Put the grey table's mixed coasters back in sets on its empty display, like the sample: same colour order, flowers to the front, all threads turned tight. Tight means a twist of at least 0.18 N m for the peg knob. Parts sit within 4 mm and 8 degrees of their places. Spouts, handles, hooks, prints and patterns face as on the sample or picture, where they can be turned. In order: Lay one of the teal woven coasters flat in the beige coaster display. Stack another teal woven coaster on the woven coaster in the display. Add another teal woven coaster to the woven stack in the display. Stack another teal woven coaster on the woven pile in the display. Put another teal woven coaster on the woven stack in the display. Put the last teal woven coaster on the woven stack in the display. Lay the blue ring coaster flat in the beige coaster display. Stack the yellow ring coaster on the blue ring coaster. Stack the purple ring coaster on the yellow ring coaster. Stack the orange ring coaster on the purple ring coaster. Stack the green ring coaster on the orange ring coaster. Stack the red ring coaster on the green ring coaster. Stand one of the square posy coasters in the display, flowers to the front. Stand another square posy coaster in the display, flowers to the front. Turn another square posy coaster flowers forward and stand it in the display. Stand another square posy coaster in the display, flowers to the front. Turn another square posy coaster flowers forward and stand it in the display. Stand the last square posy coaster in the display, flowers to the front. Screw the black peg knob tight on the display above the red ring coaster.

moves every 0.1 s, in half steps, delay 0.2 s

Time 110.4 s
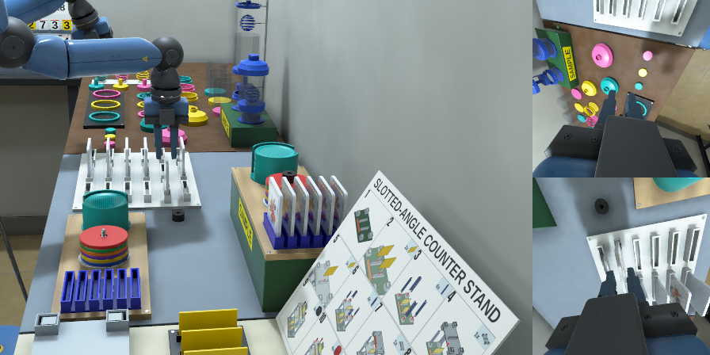C522 R448638615500600500402500481023e379567576 L397609706533592520408536488022e311577656

R500504500
hold
R500500500
hold
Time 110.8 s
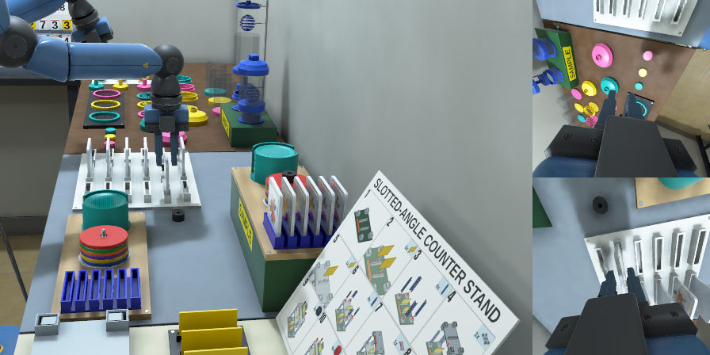C522 R448640615500600500402500481023e379567577 L397609706533592520408536488022e311577656

hold
R500498500
R500486500
R499470496
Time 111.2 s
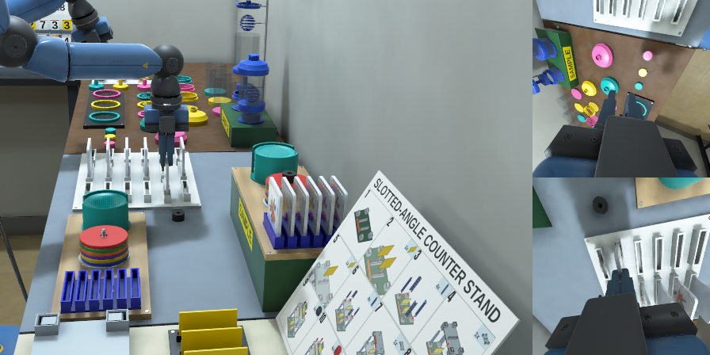C522 R448640615500600500402500481005e379567577 L397609706533592520408536488022e311577656

R499452480
R498444455
R498458422
R496476391
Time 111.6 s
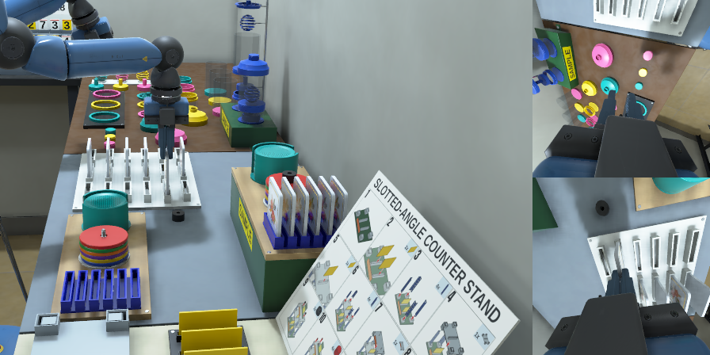C522 R448632612500600500402500481005e376569574 L397609706533592520408536488022e311577656

R495488375
R497492372
R496494371
R496494371
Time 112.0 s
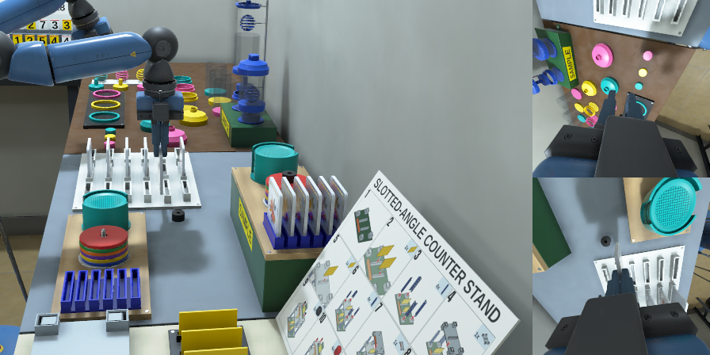C522 R447627588500600500402500481005e370573563 L397609706533592520408536488022e311577656

R496492371
R496492371
R496494371
R498494370
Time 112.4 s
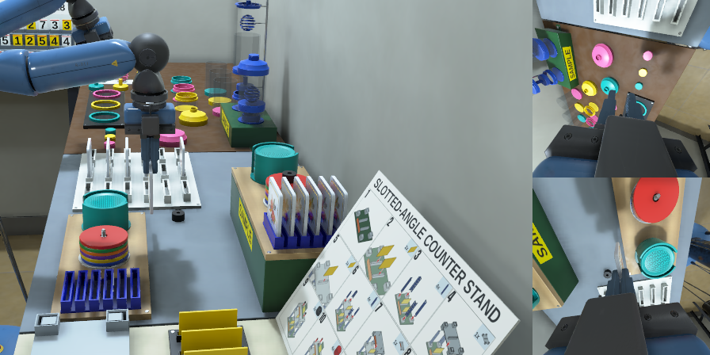C522 R446626560500600500402500481005e366575556 L397609706533592520408536488022e311577656

R498492370
R498492370
R498494370
R497496374
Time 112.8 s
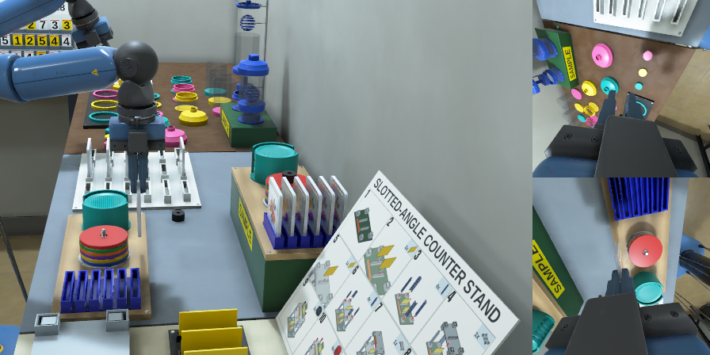C522 R445624531500600500402500481005e368574548 L397609706533592520408536488022e311577656

R497508397
R498522424
R501530458
R500530485
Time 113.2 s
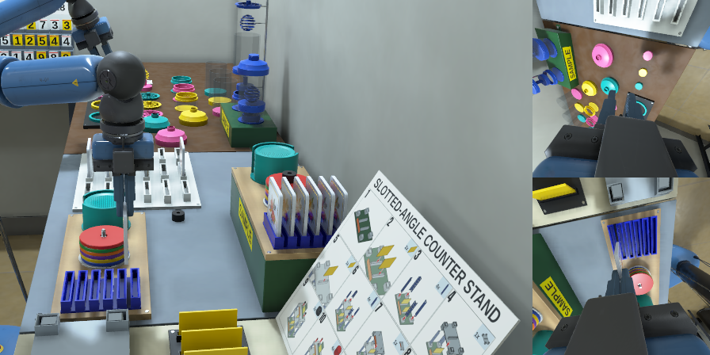C522 R444625507500600500402500481005e373571540 L397609706533592520408536488022e311577656

R499522498
R501512502
R501506502
hold
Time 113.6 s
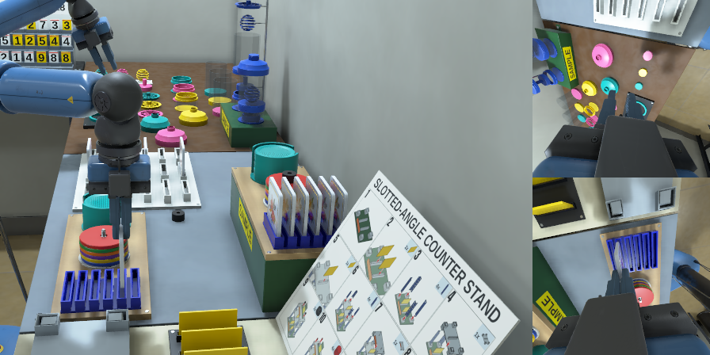C522 R444631503500600500402500481005e373571540 L397609706533592520408536488022e311577656

hold
hold
R500500500
R498504501
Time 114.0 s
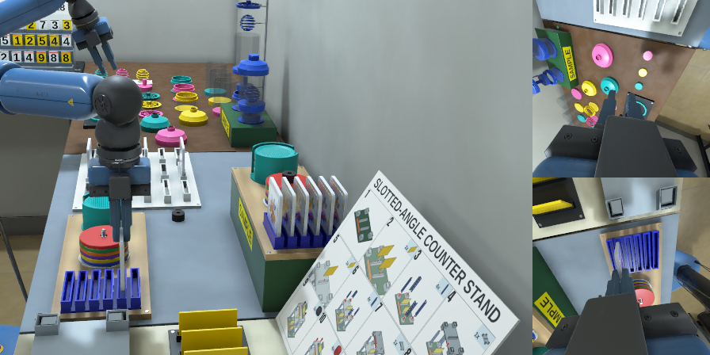C522 R444632503500600500402500481005e373571540 L397609706533592520408536488022e311577656

R498512501
R498518501
R498520499
R500522500
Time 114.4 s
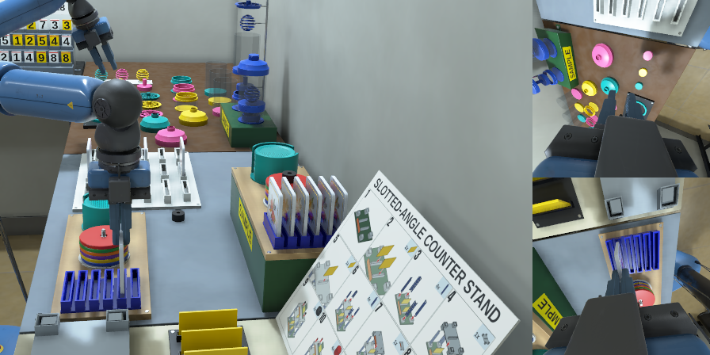C522 R444634503500600500402500481005e373571540 L397609706533592520408536488022e311577656

R500518500
R500510500500500500510
R500502500500500500506
R500500500
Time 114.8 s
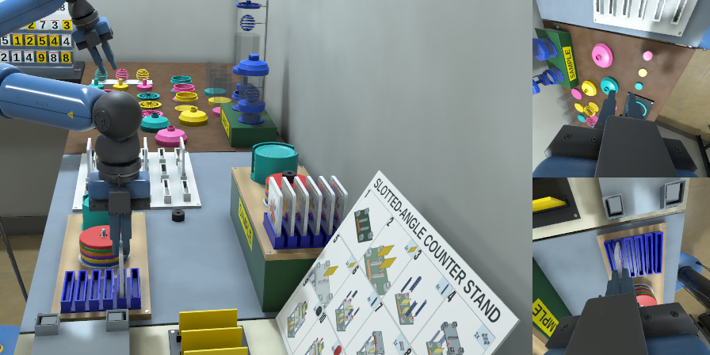C522 R444638503500600500402500481005e373571540 L397609706533592520408536488022e311577656

hold
R500498500
R500484500
R499468502
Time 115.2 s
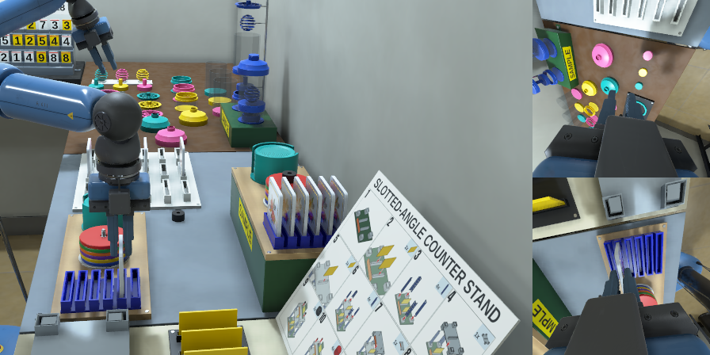C522 R444638503500600500402500481011e373571540 L397609706533592520408536488022e311577656

R493454519
R484450541500500500511
R473466576
R464486605
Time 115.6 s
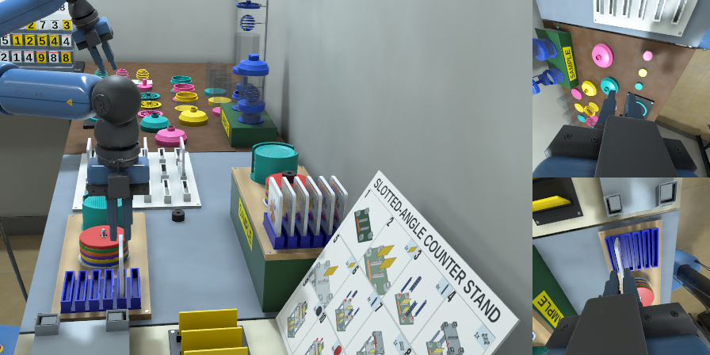C522 R442629507500600500402500481011e370572542 L397609706533592520408536488022e311577656

R458498621
R457502625
R457504625
R455504626
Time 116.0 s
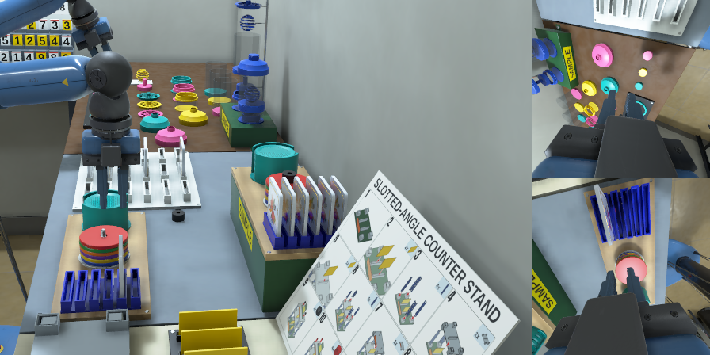C522 R434627532500600499402500481022e357577552 L397609706533592520408536488022e311577656

R456504623
R457504625
R457504625
R455504626
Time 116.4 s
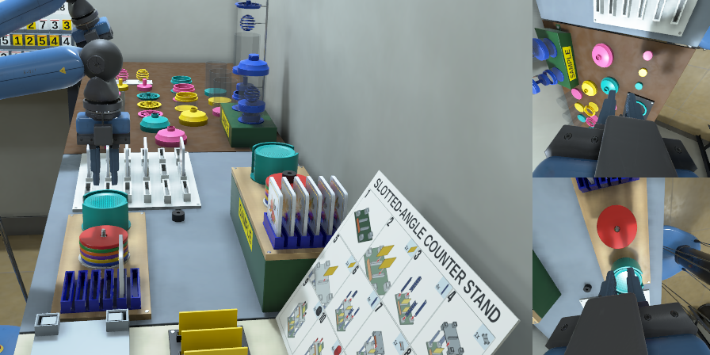C522 R425628560500600499402500481022e345578556 L397609706533592520408536488022e311577656

R455504626
R457502627
R457502627
R457504627
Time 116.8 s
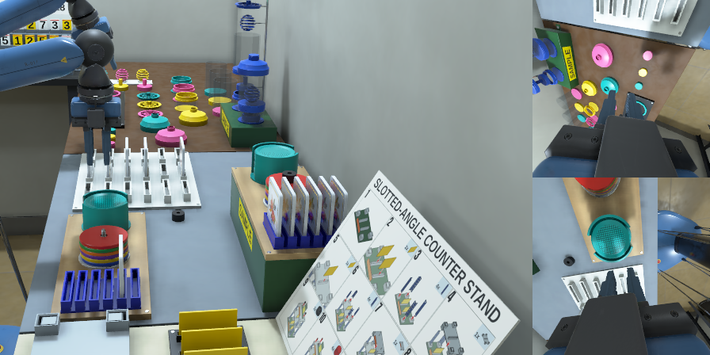C522 R415628587500600499402500481022e342578556 L397609706533592520408536488022e311577656

R457504625
R457502625
R459504625
R461506616
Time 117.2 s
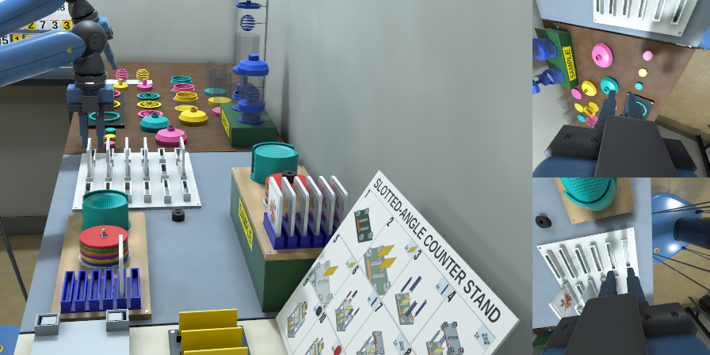C522 R406629614500600499402500481022e347578561 L397609706533592520408536488022e311577656

R470512589
R480520557
R491522527
R498516509
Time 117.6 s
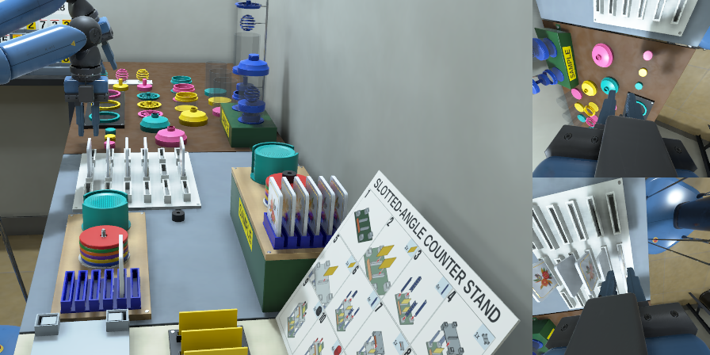C522 R400632634500600499402500481022e352576570 L397609706533592520408536488022e311577656

R500508500
hold
hold
hold
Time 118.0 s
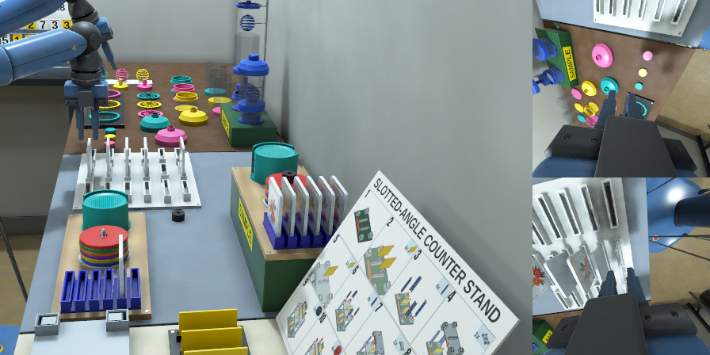C522 R399634635500600500402500481022e352576570 L397609706533592520408536488022e311577656

R500506500
R500512500
R499522498
R499526498
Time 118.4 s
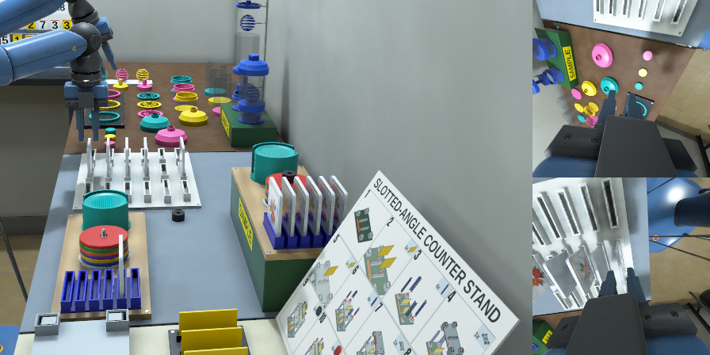C522 R399635635500600500402500481022e352576570 L397609706533592520408536488022e311577656

R500522500
R500514500500500500478
hold
hold
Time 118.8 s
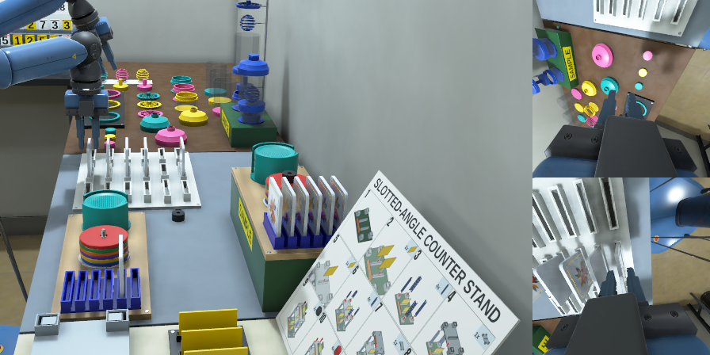C522 R399640635500600500402500481022e352576570 L397609706533592520408536488022e311577656

hold
hold
hold
R500496500
R500482500
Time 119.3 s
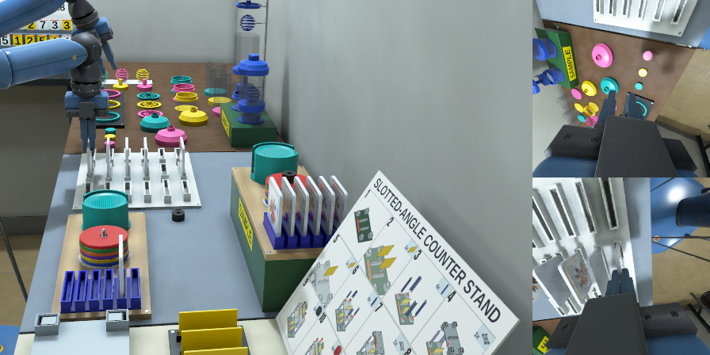C522 R399640635500600500402500481005e352576570 L397609706533592520408536488022e311577656

R500460500
R501426498
R501404487
R507422455
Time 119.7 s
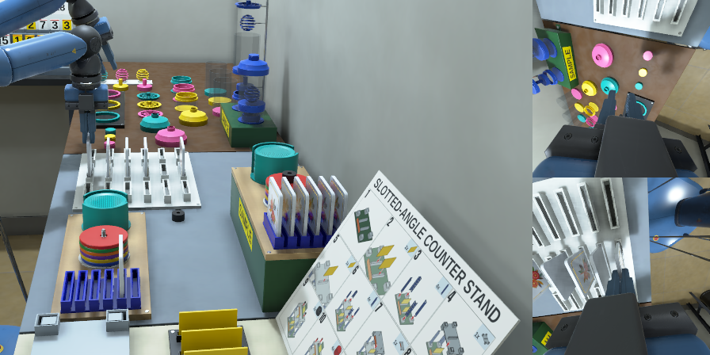C522 R400631634500600500402500481005e352576570 L397609706533592520408536488022e311577656

R514454420
R519480392
R522498374
R523504370
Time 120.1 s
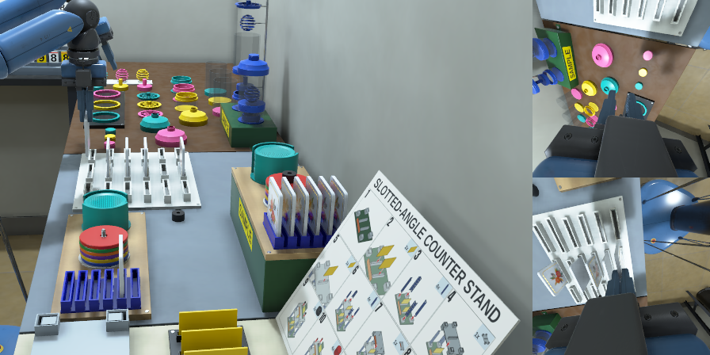C522 R402619619500600500402500481005e348578562 L397609706533592520408536488022e311577656

R523504368
R523504368
R523504370
R523504370
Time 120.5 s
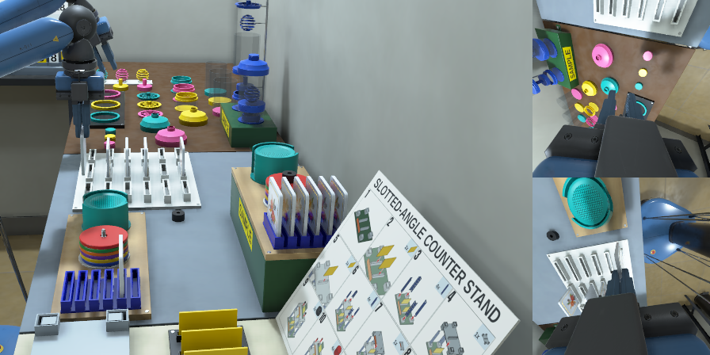C522 R407620590500600501402500481005e338578554 L397609706533592520408536488022e311577656

R523506370
R525506369
R524504367
R523504368
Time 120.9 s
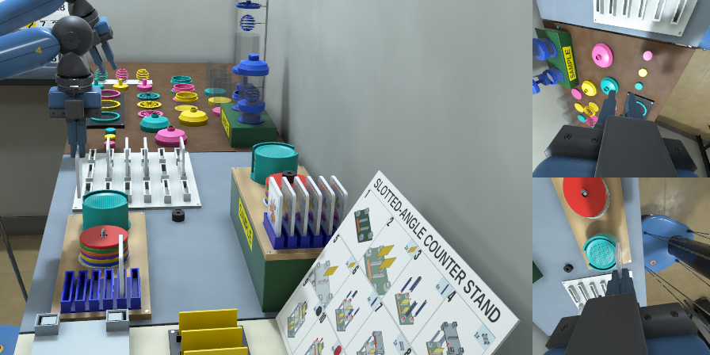C522 R412621562500600501402500481005e334578555 L397609706534592520408536488022e311577656

R523504368
R524504367
R524504367
R524504367
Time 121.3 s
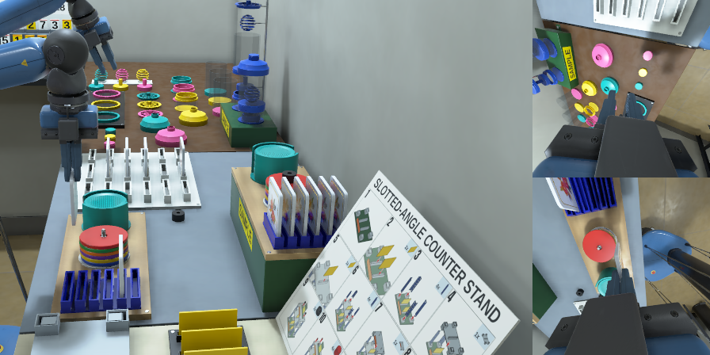C522 R416622533500600501402500481005e341578556 L397609706534592520408536488022e311577656

R523504370
R521514385
R516524407
R510532445
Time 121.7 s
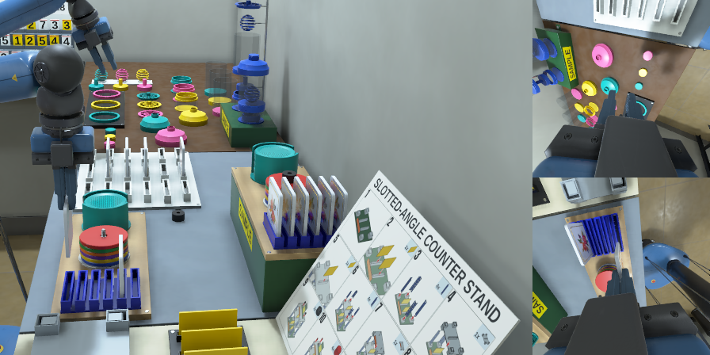C522 R421624506500600501402500481005e354577548 L397609706533592520408536488022e311577656

R504534478
R503528495
R502516499
R500506500
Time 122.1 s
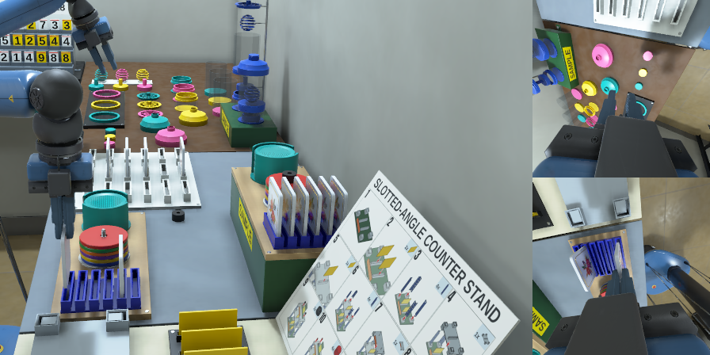C522 R422631499500600500402500481005e357576545 L397609706533592520408536488022e311577656

R500502500
hold
hold
R500502500
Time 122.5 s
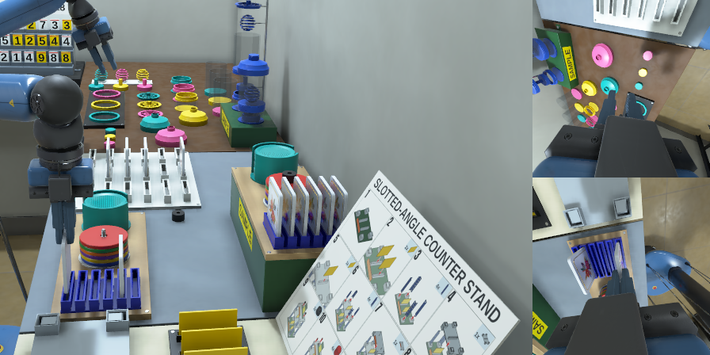C522 R422632499500600500402500481005e357576545 L397609706533592520408536488022e311577656

R498506501
R498512501
R498516501
R498520501
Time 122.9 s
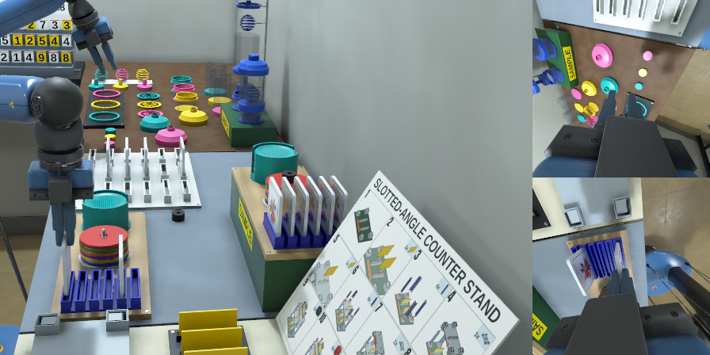C522 R422633499500600500402500481005e357576545 L397609706533592520408536488022e311577656

R500522500
R500516500
R500510500500500500510
R500504500500500500506
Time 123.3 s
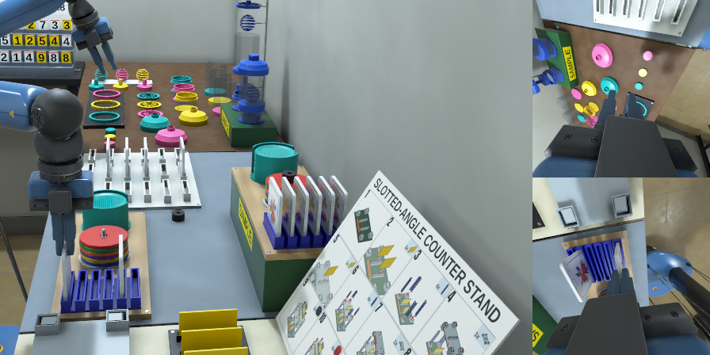C522 R422638499500600500402500481005e357576545 L397609706533592520408536488022e311577656

hold
hold
R500498500
R500484500
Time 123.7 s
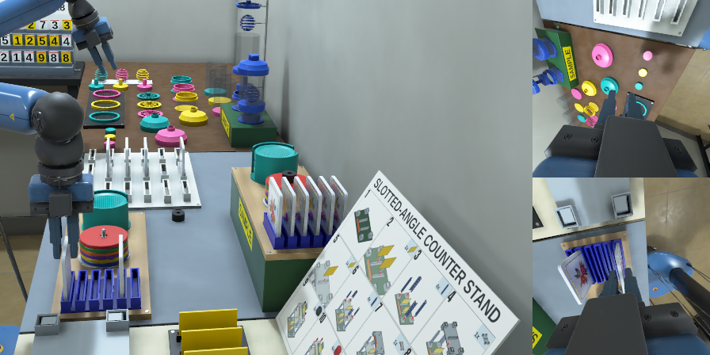C522 R422638499500600500402500481011e357576545 L397609706533592520408536488022e311577656

R499470502
R497456519
R495450543502500499511
R492466579
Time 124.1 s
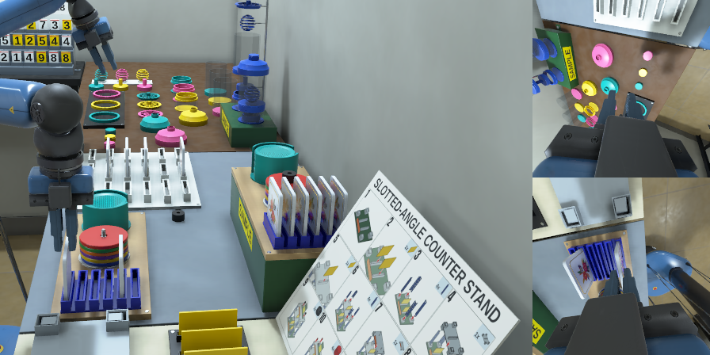C522 R422632501500600500402500481011e356576546 L397609706533592520408536488022e311577656

R490486608
R488498625
R488500632
R488502632
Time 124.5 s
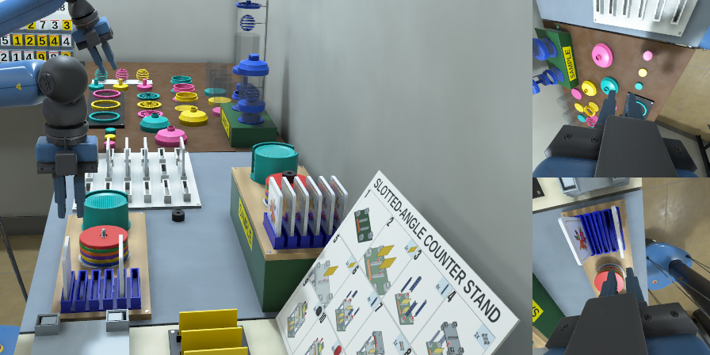C522 R420627522500600500402500481022e347578553 L397609706533592520408536488022e311577656

R488504632
R488504632
R488504632
R488504634
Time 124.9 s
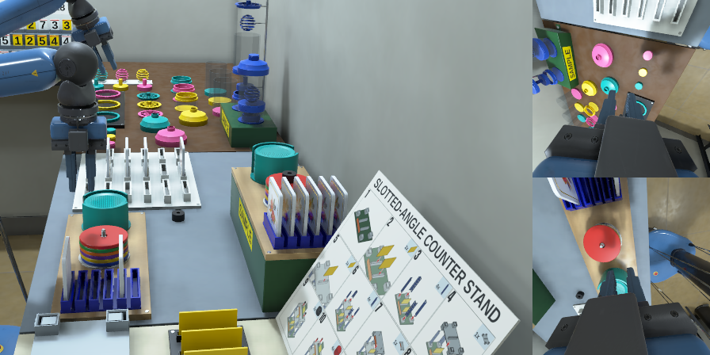C522 R418628551500600500402500481022e338578556 L397609706533592520408536488022e311577656

R488502634
R488502634
R490504633
R488504634
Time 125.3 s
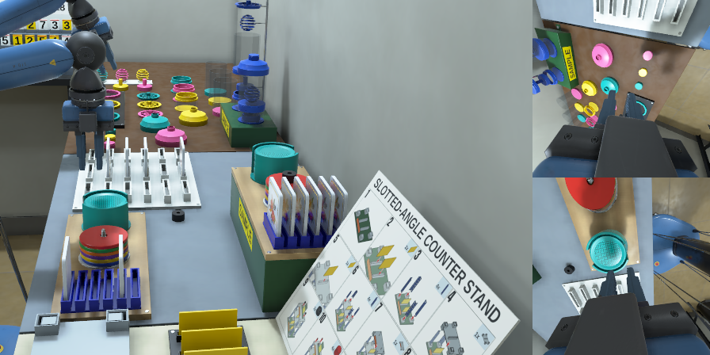C522 R415628580500600499402500481022e339578555 L397609706533592520408536488022e311577656

R488502634
R488502634
R488504634
R490504631
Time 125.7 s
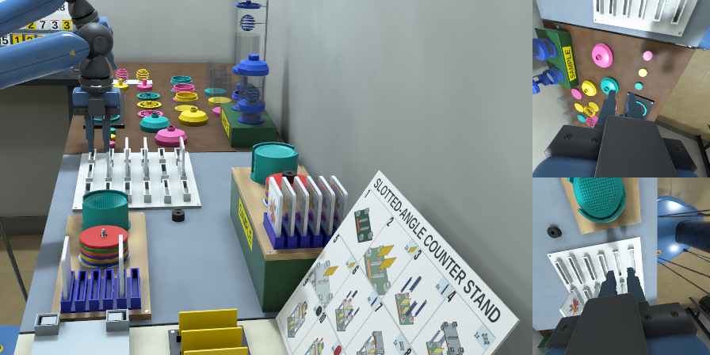C522 R413629608500600500402500481022e348578561 L397609706533592520408536488022e311577656

R489506623
R491512591
R495520559
R498520530
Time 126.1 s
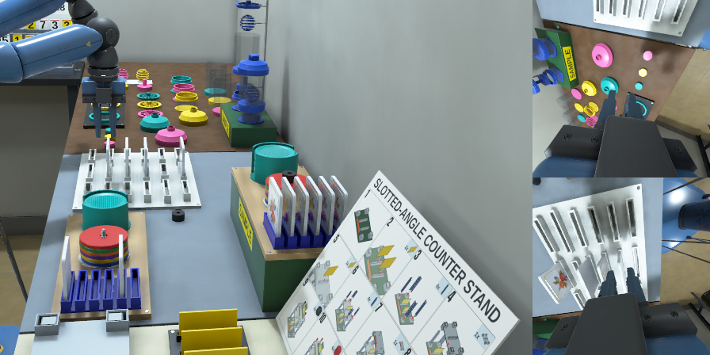C522 R410631633500600500402500481022e357575573 L397609706533592520408536488022e311577656

R500514508
hold
R499502498
hold
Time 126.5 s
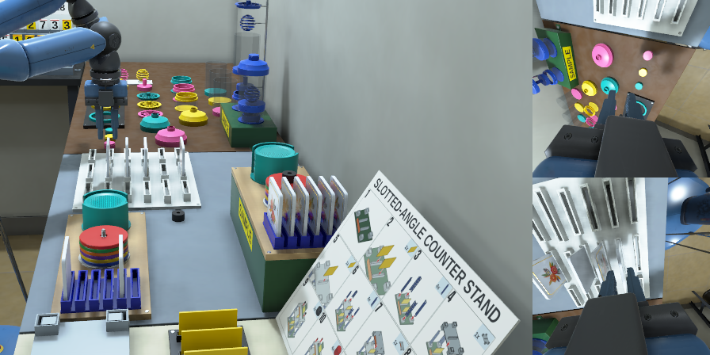C522 R410634637500600500402500481022e358574576 L397609706533592520408536488022e311577656

hold
R500506500
R500514500498502501500
R500522500
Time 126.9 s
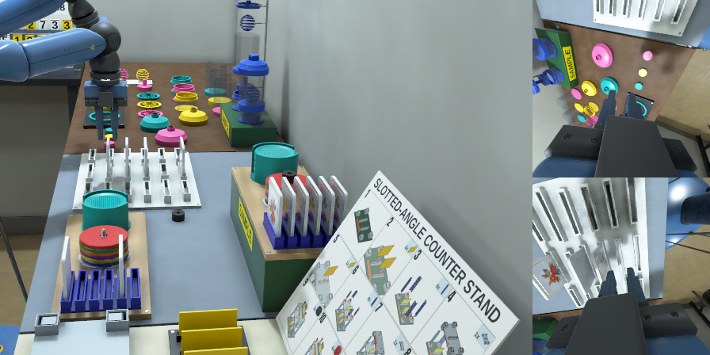C522 R410634637500600501402500481022e358574575 L397609706533592520408536488022e311577656

R500526500500500500500
R500522500
R499512498500500500478
R500504500
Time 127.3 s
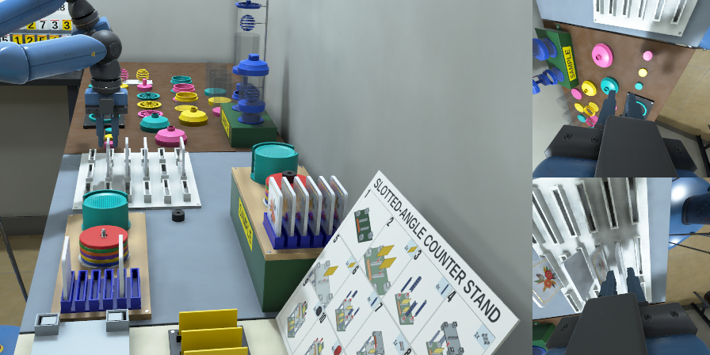C522 R410640637500600500402500482022e359574576 L397609706533592520408536488022e311577656

hold
hold
hold
hold
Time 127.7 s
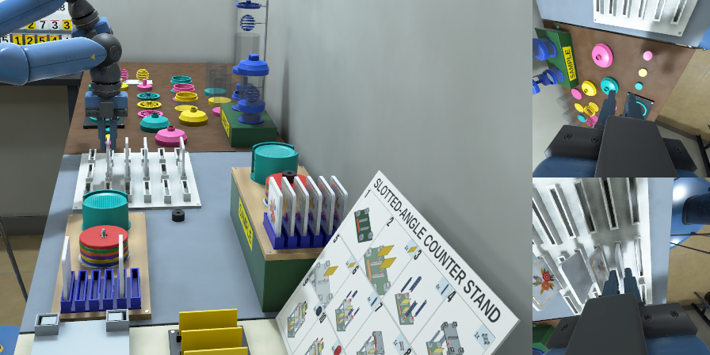C522 R410640637500600500402500482006e359574576 L397609706533592520408536488022e311577656

R500498500
R500486500
R499470496500498500500
R501452481500488500500
R506442459500472500500
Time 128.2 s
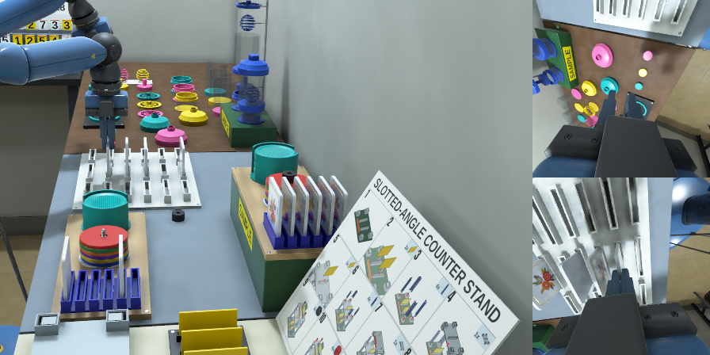C522 R410638637500600500402500482005e358574576 L397609706533592520408536488022e311577656

R509452425500450500500
R513470395500432500500
R515480380498424501500
R516484376498420501500
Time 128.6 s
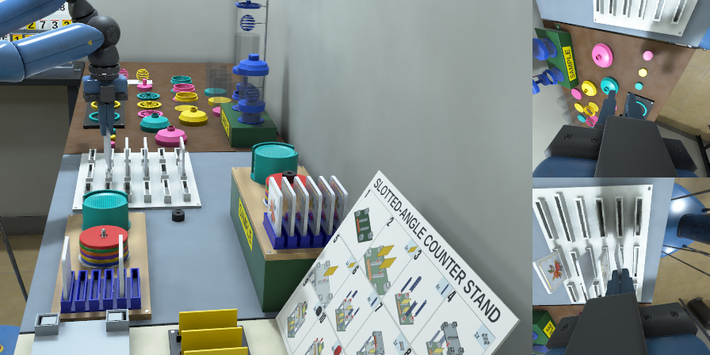C522 R412628625500600501411500455005e354577567 L397609706533592520408536488022e311577656

R516484376498416501500
R516484376498416501500
R517486377498418499500
R517486379499420498500
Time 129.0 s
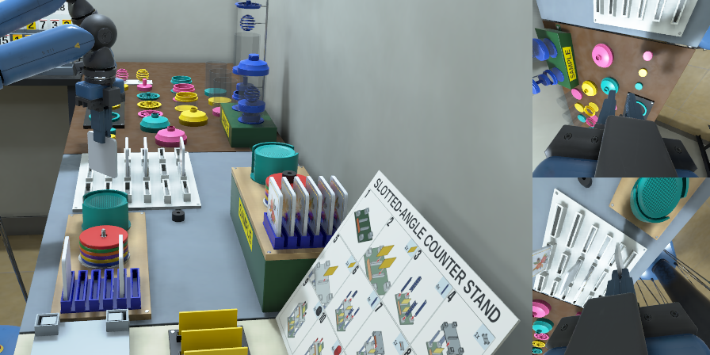C522 R415624598500600501453500412005e346578558 L397609706533592520408536488022e311577656

R515486380498420501500
R515486380498420499500
R517486379498422499500
R517486379498422501500
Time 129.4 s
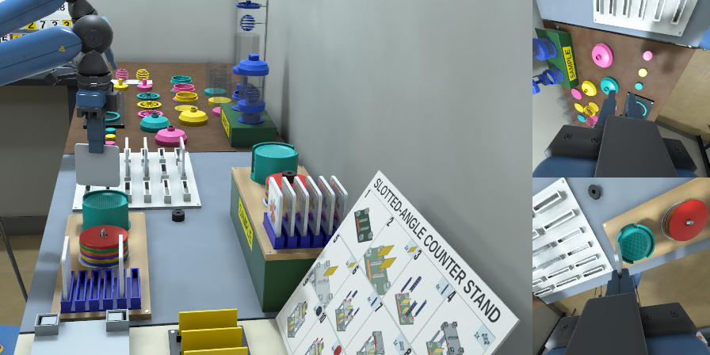C522 R419620571500600501512501401005e342578556 L397609706534592520408536488022e311577656

R517484379498420501500
R517486379498420499500
R517486377498420499500
R516484374498418501500
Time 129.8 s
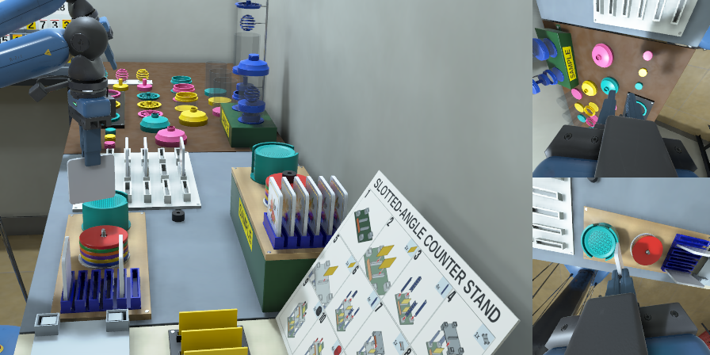C522 R422617545500600501566501425005e346578555 L397609706533592520408536488022e311577656

R518484373498416501500
R518484373498416499500
R517498386498426499500
R514520405498438501500
